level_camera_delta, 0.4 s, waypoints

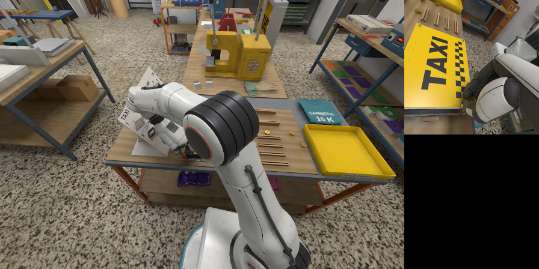R -84 611 417, 6 100 5, 86 -2 -51, 8, tips 27 51 175, 32 73 176, 9 87 178, -14 59 81, -31 59 73. Base. Head 11 51. Camera 708, 0 78 63, 100 0 0

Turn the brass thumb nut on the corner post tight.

R496502496499507502493t496515495i499498499m500482493r500503498l501500500 B500500500
